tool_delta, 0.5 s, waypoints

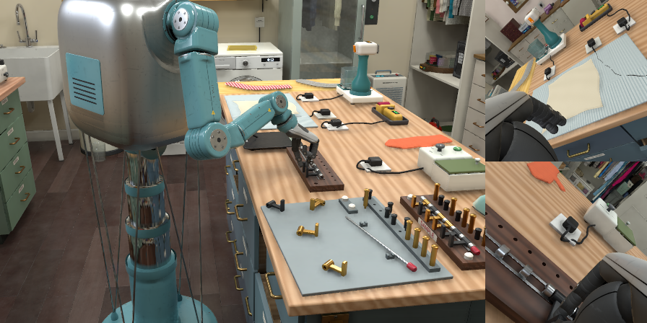R 190 581 1428, 0 100 0, 100 0 7, 0, tips 15 36 125, 16 54 126, 7 45 63. L -222 410 2017, 0 100 0, -85 0 -52, 96, tips 15 12 123, 21 -106 124, 4 -106 125. Base. Camera 632, 0 37 93, 100 0 0

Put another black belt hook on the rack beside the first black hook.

R500500502500500500502t500497500i500503500m500500500 B500500500
